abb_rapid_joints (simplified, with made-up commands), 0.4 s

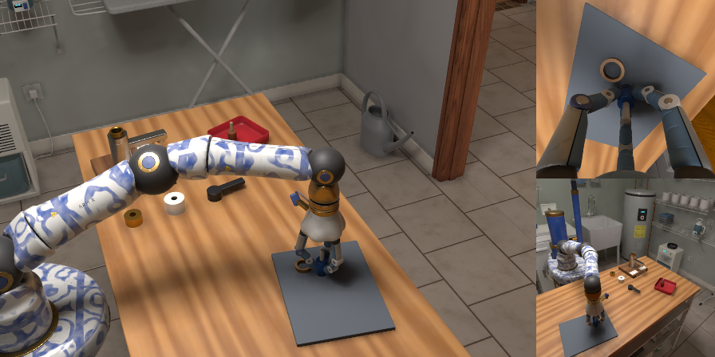R joints 161 -69 121 44 54 87 -12, 688 8 885, -1 1 -100, 100 -10 -1, 21, tips 0 -18 148, 16 10 148, -16 10 148. Torso joints 473. Base. Camera 401 -929 1847, 15 78 -60, 98 -21 -3
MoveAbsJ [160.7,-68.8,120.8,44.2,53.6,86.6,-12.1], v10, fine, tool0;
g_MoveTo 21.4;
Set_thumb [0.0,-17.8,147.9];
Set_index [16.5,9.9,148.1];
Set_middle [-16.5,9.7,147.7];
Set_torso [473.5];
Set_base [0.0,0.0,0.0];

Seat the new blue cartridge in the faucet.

g_MoveTo 3.7;
Set_thumb [0.0,1.4,136.4];
Set_index [-7.6,-4.4,131.2];
Set_middle [7.0,-4.2,131.6];
